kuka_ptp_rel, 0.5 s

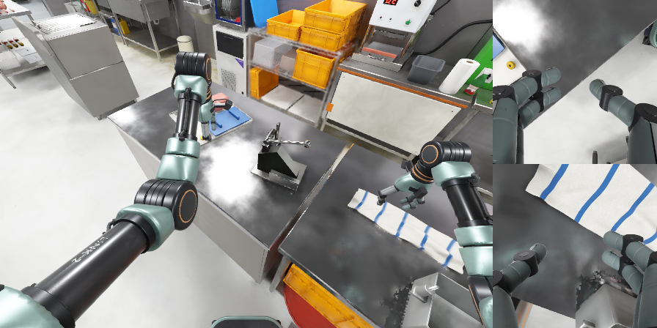R joints 17 43 86 42 -104 93, 481 -492 148, 0 0 -100, -10 -100 0, 59, tips 0 -39 146, 12 37 146, -12 38 146. L joints 54 -14 69 -11 -113 7, 661 122 303, 17 0 -99, -99 -2 -17, 30, tips 0 24 145, 12 -23 147, -12 -23 147. Torso joints 844. Base. Head 0 49. Camera 133 -1 753, 65 0 -76, 0 -100 0

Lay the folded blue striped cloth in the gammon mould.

R: PTP_REL {A1 1.73, A2 2.31, A3 -20.76, A4 0.28, A5 13.22, A6 13.90}
L: PTP_REL {A1 0.03, A2 0.14, A3 -0.08, A4 0.17, A5 0.05, A6 -0.01}
L: GRIP(30.2)
